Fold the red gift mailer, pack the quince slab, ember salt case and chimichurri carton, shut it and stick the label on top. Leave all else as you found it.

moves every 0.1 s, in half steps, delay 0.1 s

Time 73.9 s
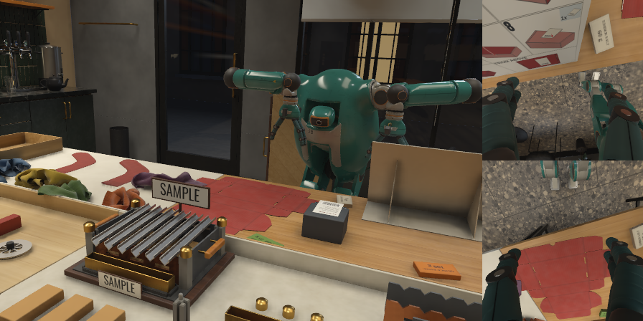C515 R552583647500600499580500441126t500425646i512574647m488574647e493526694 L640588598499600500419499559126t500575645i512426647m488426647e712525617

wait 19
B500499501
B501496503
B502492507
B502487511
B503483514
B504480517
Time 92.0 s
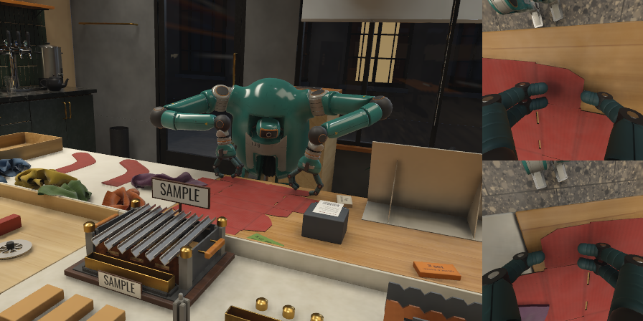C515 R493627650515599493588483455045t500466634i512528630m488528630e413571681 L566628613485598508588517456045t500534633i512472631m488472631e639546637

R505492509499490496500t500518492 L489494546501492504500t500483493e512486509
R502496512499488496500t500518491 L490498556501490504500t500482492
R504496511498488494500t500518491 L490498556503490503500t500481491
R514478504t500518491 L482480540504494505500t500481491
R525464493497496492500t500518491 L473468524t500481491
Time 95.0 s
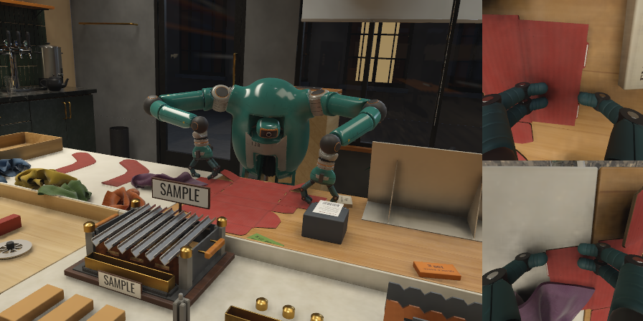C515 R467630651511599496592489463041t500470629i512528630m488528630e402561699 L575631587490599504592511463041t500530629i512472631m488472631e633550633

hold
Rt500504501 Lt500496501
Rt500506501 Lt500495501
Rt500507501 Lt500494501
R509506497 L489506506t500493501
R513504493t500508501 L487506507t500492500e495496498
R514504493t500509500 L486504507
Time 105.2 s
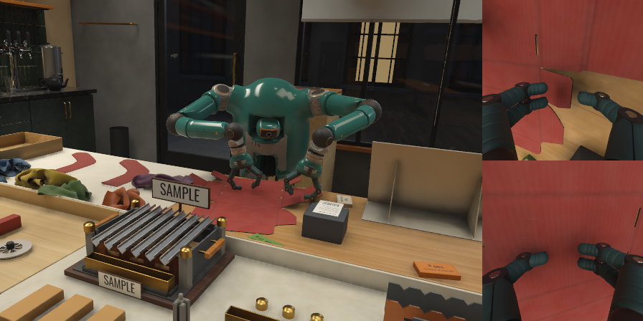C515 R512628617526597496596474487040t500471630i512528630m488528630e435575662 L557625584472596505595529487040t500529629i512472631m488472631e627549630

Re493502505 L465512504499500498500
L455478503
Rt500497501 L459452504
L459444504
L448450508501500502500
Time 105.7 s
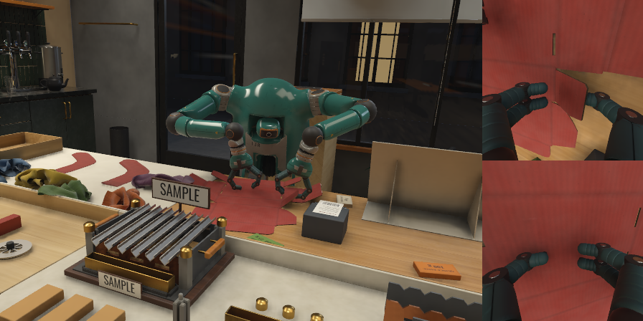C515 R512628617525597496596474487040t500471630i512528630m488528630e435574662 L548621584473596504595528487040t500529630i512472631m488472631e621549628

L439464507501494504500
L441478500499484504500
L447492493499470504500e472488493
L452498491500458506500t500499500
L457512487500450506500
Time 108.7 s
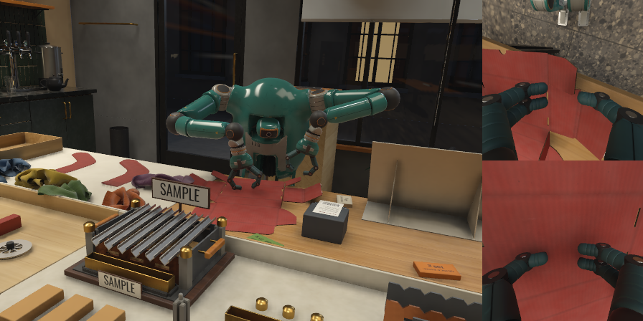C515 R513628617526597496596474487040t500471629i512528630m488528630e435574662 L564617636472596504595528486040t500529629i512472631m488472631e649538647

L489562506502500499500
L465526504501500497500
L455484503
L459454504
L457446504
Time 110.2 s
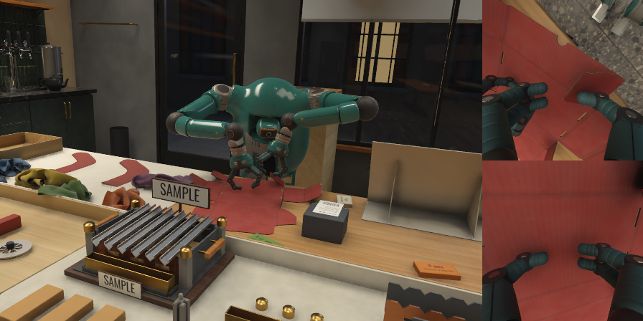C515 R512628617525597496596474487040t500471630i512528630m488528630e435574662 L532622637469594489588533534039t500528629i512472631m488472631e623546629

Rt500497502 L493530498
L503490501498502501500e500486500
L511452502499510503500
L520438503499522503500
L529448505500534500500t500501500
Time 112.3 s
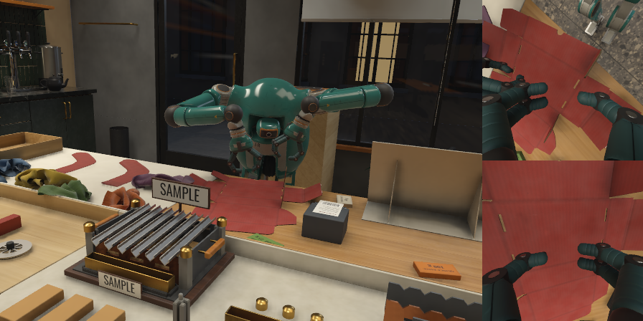C515 R512610617527596497595472487040t500471630i512528630m488528630e434566660 L546599626463593506590534528040t500529629i512472631m488472631e640533640

hold
L502502499
R500502500
L500502500
hold
Lt500505506i500495506m500495506
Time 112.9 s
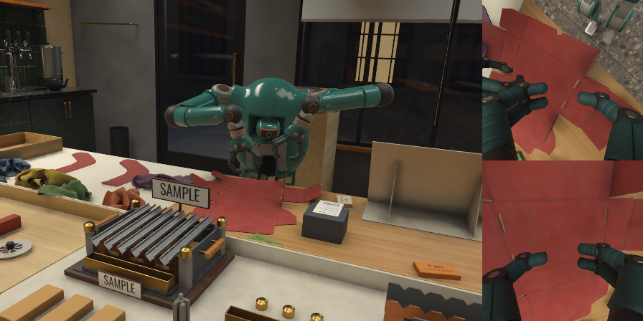C515 R512611617527596497595472487040t500471630i512528630m488528630e434566660 L546599626463593506590534528040t500529629i512472631m488472631e640533640

Lt500517514i500480514m500481514
Lt500530517i500465516m500465516
Lt500536510i500462509m500462509
hold
Lt500517499i500488499m500487499
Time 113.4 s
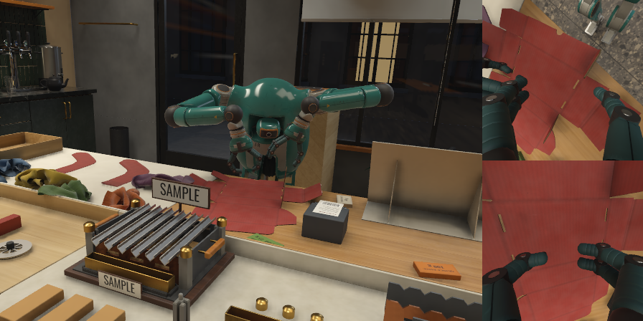C515 R512611617527596497595472487040t500471630i512528630m488528630e434566660 L546599626463593506590534528113t500564647i512433647m488433647e640533640

hold
Lt500504499
R496500499 L499500498503496501500t500496499i500505500m500505500
R474498492 L492500490512478504500t500488499i500512500m500512500
R450496484 L485500482522460509500t500488500i500512500m500512500
R437494478501502502500 L485502480527452512500t500490500i500511500m500511500
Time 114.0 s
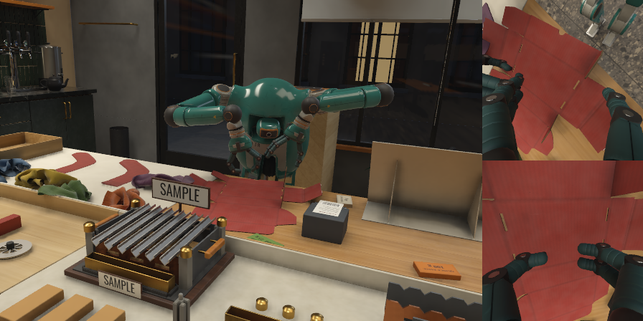C515 R510610617527596497595472487040t500471630i512528630m488528630e432566661 L546599625461592507587534535120t500569646i512432647m488432647e640534640

R435494478 L485504480528450513500t500493500i500511500m500511500
R438494479 L487504481528450513500t500495500i500511500m500511500
R438494479 L488506483528450513500t500495500i500511500m500511500e508502506
R438494479499500503500 L488506485526450514500t500494500i500511500m500511500
R440496479 L491506486526450514500t500492500i500511500m500511500
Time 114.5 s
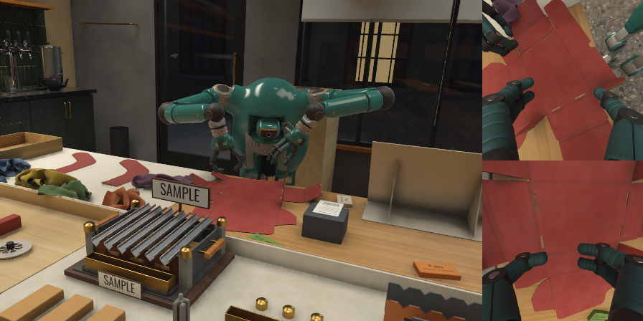C515 R493609611527596497595473486040t500471630i512528630m488528630e425564666 L541600620447584509556527578090t500557646i512450647m488449647e642536640

R444508473500500500500 L492510488528450513500t500492500i500505500m500510500
R449516465 L488512489527454512500t500491500i500505500m500505500
R453524462499500498500 L470534494518468509500t500491500i500504500m500503500
R454526461499500496500 L448558497508484506500t500496500i500501500m500501500
R455530463 L435574497t500496499i500506499m500507499e439532453
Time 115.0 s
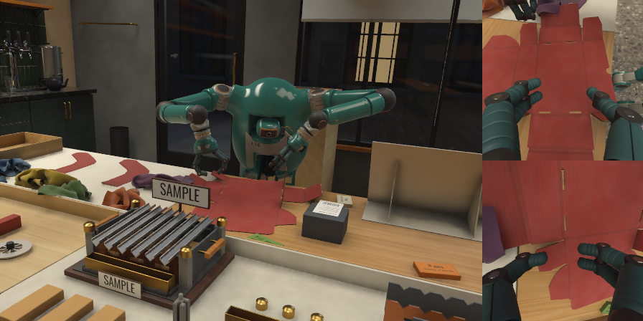C515 R478611603527596497595473486040t500471630i512528630m488528630e423564668 L537604617436576502517511598067t500545646i512460647m488461647e642539640

R458528464499500498500e506504494 L437572497t500498500i500501500m500501500
R475516477 L461546499t500493499i500506499m500505499
R493502492 L487514500t500497500i500499500m500498500
Lt500499500
hold
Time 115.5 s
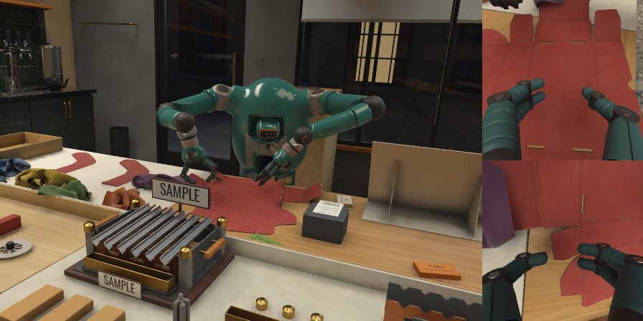C515 R470616595529596496595471487040t500471630i512528630m488528630e424565667 L525618617435576502514510598056t500538645i512465646m488465646e630546632

hold
hold
L499500498
L499498498
hold
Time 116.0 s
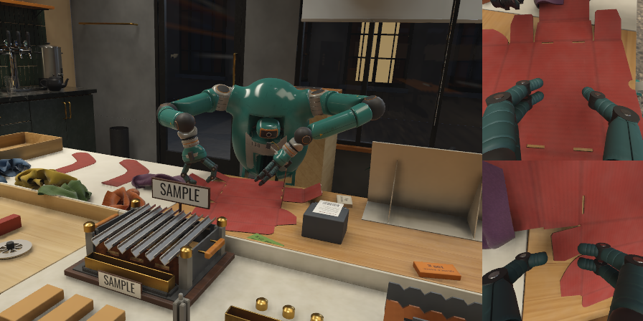C515 R470617596529596496595471487040t500471630i512528630m488528630e424565667 L525618616435576502514510598059t500539645i512463646m488463646e630546632

hold
hold
R499522498 L497528497
R499544498 L494552496
R500554500 L495552498
R504546499 L499532498
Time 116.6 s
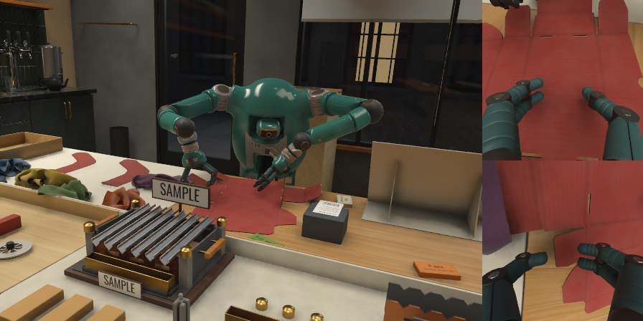C515 R470623595529596496595471486040t500471630i512528630m488528630e425567667 L524625616435576502515510598059t500539645i512463646m488463646e629549631

R524524496 L500516500
R544496493499500503500 L503512501
R546464492
R538444493
R546442492501500497500
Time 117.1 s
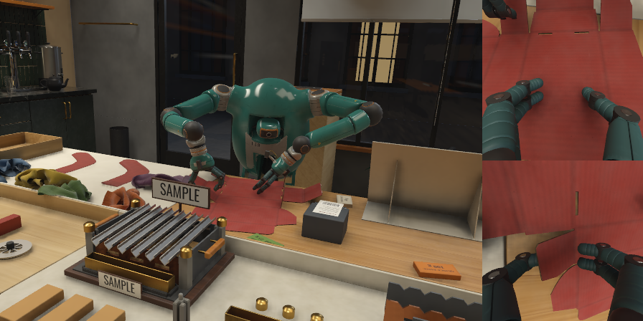C515 R478622594528596496595472487040t500471630i512528630m488528630e428569665 L523626616434575502514510598059t500539645i512463646m488462646e628551631

R556454491501498496500
R559472494501488496500 Lt500501501
R557484499501476496500
R550494504501464496500t500501499e533494478 Lm500500501
R545502508500454494500e533496480
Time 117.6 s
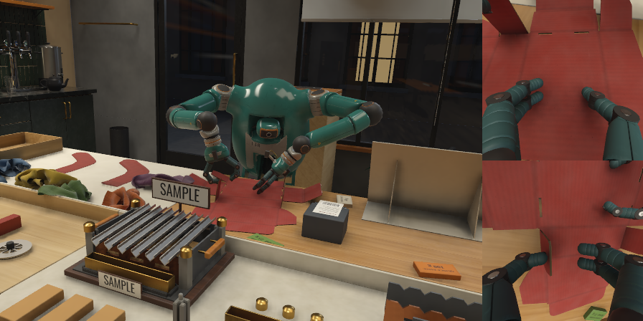C515 R493613594531595500595469498041t500470630i512528630m488528630e436566659 L523626616434575502514510598059t500539645i512463646m488462646e628551631

R542520511501450496500
R540536511501452497500t500501500
R532558508500462500500
R520568503499476503500 Lt500502501
R509546501499488503500
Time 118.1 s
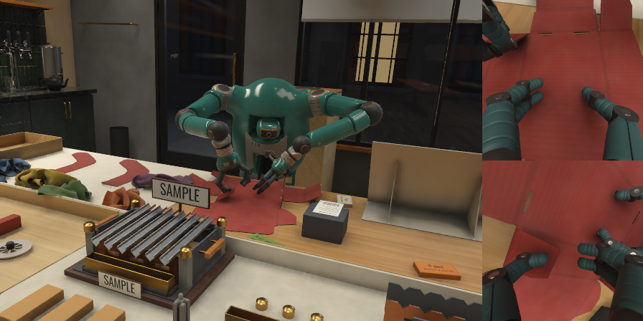C515 R503623597531594513587467536039t500472629i512528630m488528630e446569654 L523626616434575502514510598059t500539646i512463646m488462647e628551631

R500510500500498500500t500500501 Lm500499500
R489466498501512497500
R476434493501526497500 Lt500502500
R464434489499540498500
R458454489499548503500t500499500
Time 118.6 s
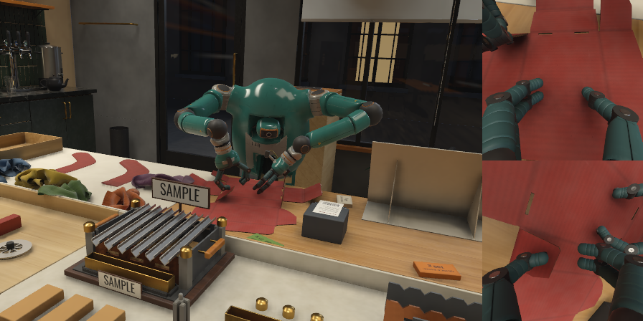C515 R500617596532594510590467527039t500472630i512528630m488528630e445568655 L523626616434575502514510598059t500539646i512463646m488462647e628551631

R457466487500552506500e459474516
R460470489500550506500
R451476511500536506500
R440486540500520506500
R440494565502508506500
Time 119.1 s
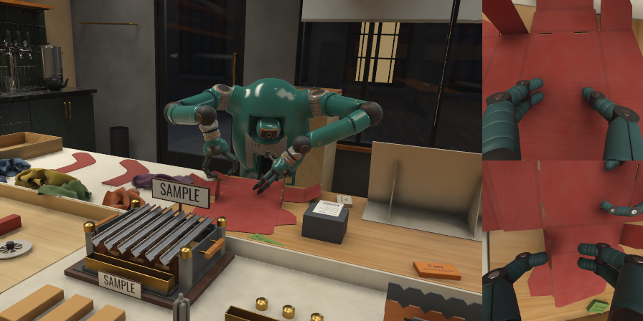C515 R488609596528596497595472489040t500471630i512528630m488528630e433563660 L523626616434575502514510598059t500539645i512463646m488462647e628551631

R453500582501502504500 Lt500502501
R474506594
R491508601
R498510604e451490560
R499510606 Lt500503500m500499500
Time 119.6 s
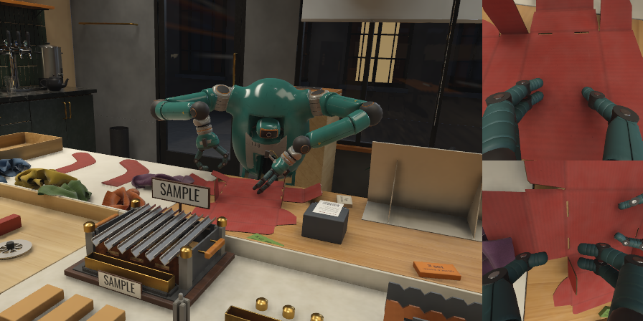C515 R479609620526597495596474487040t500471630i512528630m488528630e415562676 L523626616434575502514510598059t500539646i512463646m488462647e628551631

R498512604
R497516601
R495532589502500495500 Lm500498500
R494550572502500493500
R495568540
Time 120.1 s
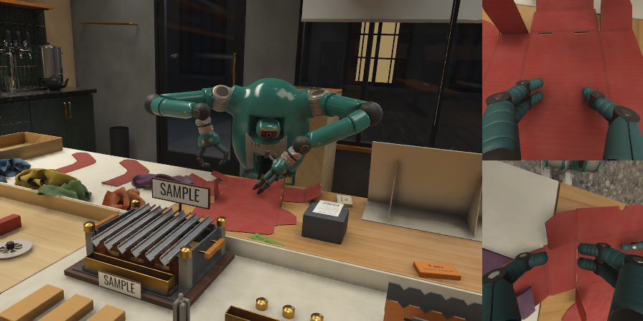C515 R478615647527596496595472486040t500471630i512528630m488528630e404559694 L523626616434575502514510598059t500539645i512463646m488462646e628551631

R502574512 Lt500503501
R524546496
R542504492501500502500
R544466493
R540444492
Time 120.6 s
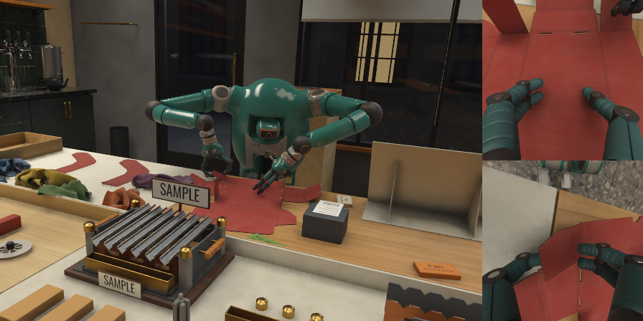C515 R484625649528596496595472486040t500471630i512528630m488528630e404567695 L523626616434575502514510599060t500539645i512463646m488461646e628551631

R545444490499500498500
R556456491501498496500e529494450
R559472494501488496500 Lm500500501
R555484500501476496500t500501499
R549496506500462494500
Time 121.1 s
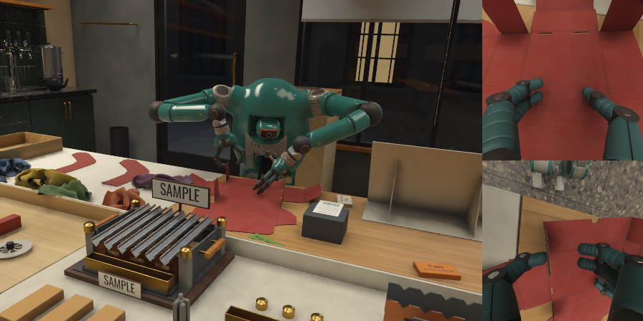C515 R498614648530595498595470492041t500470630i512528630m488528630e411566682 L523626616434575502514510599060t500539646i512463646m488461647e628551631

R544504510500454494500t500502499
R542520511501450496500
R541536509501452497500
R532556508500462500500
R521566505499476503500
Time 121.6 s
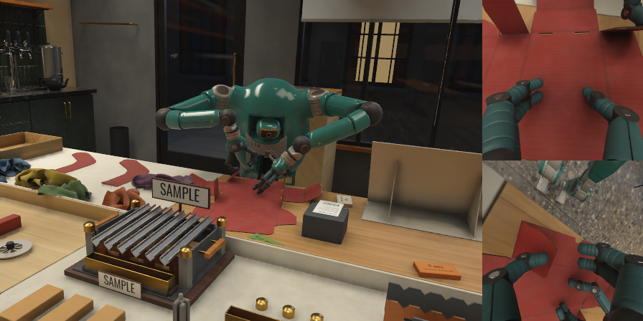C515 R509619651532594512589466532039t500472629i512528630m488528630e420572673 L523626616434575502514510598060t500539646i512463646m488462647e628551631

R509546501t500500501
R500512500
R493470498501508497500t500499501 Lm500500499
R485440495501516496500
R473440490499528498500
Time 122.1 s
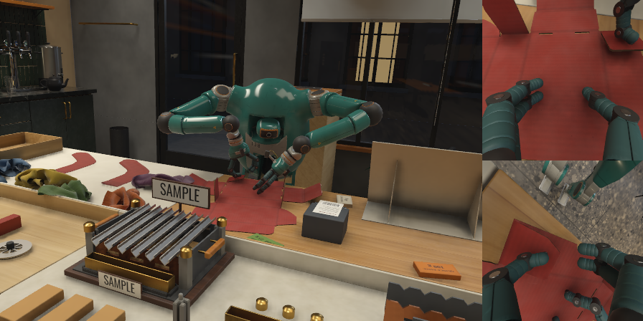C515 R510622651531594513588467535039t500472629i512528630m488528630e423576671 L523626616434575502514510599060t500539646i512463646m488462647e628551631

R467456490500538500500t500499500 L503512501499500498500
R465468491501542504500
R464474489502544506500
R466476489500544506500
R471478489499540504500 Lm500500501
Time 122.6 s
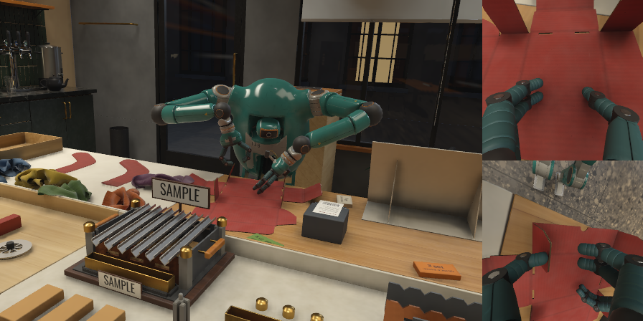C515 R501611648531595501595469501040t500471629i512528630m488528630e415567677 L523626616434575502514509599060t500539646i512463646m488462646e628551631

R483486493499524503500
hold
Lt500503500
hold
hold
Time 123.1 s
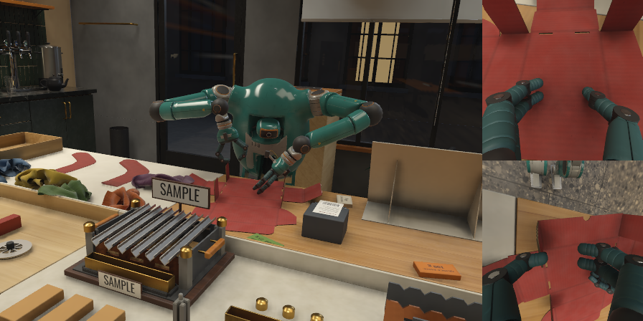C515 R498608647529595496595470487040t500471629i512528630m488528630e413564679 L523626616434575502514510599060t500539645i512463646m488462647e628551631

hold
R483498506493502517500t500503500i500498500m500498500 L486506503
R468496511486502532500t500505500i500495500m500495500 L468500505
R468496511486502532500e510470481 L458494506
R474498509490502527500t500503500i500495500m500495500 L461490505e466490487
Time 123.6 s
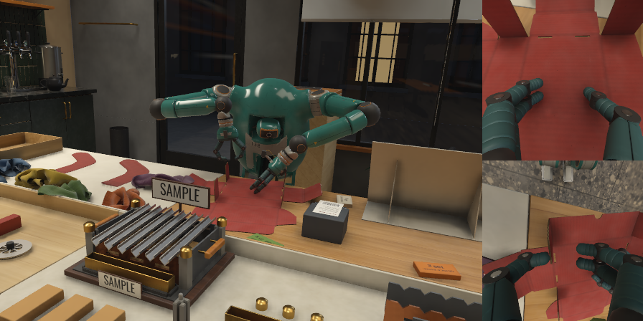C515 R494608648515598489598484487034t500474629i512525630m488525630e414562678 L519626616435576502514510599062t500541646i512463646m488462647e625551630

R485498505495502517500t500502500i500495500m500495500 L476498504t500498500
R497500503498500505500t500502500 L490512501
Rt500503500 L498520501
R500500500t500499500i500500501m500500501 L500520500
Rt500502498i500497499m500497499 L500520500t500498500
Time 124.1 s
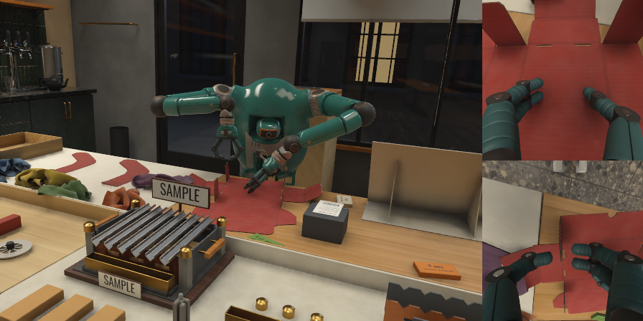C515 R491608650505599485599493487025t500478630i512520630m488520630e415559676 L515626617434576502514510598061t500541645i512463646m488462647e620551628

Rt500502500i500499500m500499500
Rt500503499i500498499m500498499 Lm500501500
Rt500501501i500501501m500501501
Lt500498501
hold
Lt500497501
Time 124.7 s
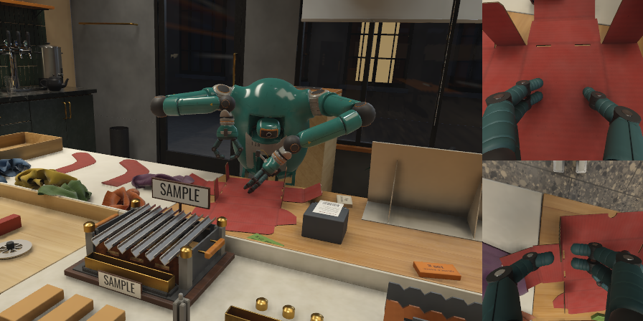C515 R491608650505599485599493487023t500480629i512519631m488519631e415559676 L515626617434575502514510598061t500540645i512463646m488461646e620552628

hold
R497500497 L499520498m500502500
hold
hold
R499502498
R499514498t500505500i500494500m500494500 Lm500503500
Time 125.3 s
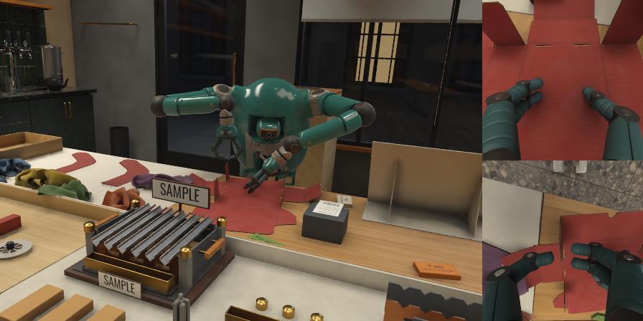C515 R491608649505599485599493487023t500480630i512519631m488519631e415558676 L515626617434575503515509598061t500540645i512463646m488461646e620552628

R498534501 Lm500503501
R498546501 Lt500497500
R497550499t500503500i500494500m500494500 Lm500504501
R497540499t500503500i500494500m500494500
R497520499t500503500i500494500m500494500 Lt500496501
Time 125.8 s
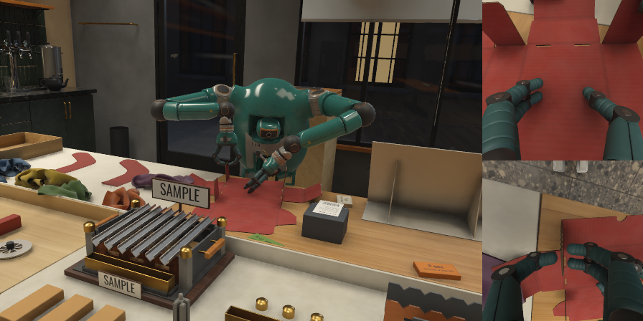C515 R491616650505599485599493487012t500484630i512513631m488513631e415564677 L515626617434575502515510598061t500540645i512463646m488461646e620552628

Rt500504500i500494500m500494500
Rt500504500i500495500m500495500
Rt500504499i500496499m500496499 L499522498
Rt500501498i500498498m500498498 Lm500504500
Rt500505495i500495496m500495496 Lt500495500
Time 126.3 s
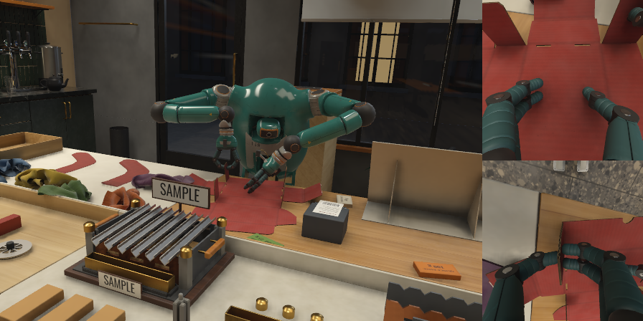C515 R491619650505599485599493487000t500489630i512506632m488506632e415565678 L515626617434575502515509598061t500540646i512463646m488461647e620552628

Rt500509493i500492494m500492494
R498496488508500499500t500511493i500491494
R494488470523500498500i500491495m500491495 Lm500505500
R492484452533500497500
R492488446537500496500
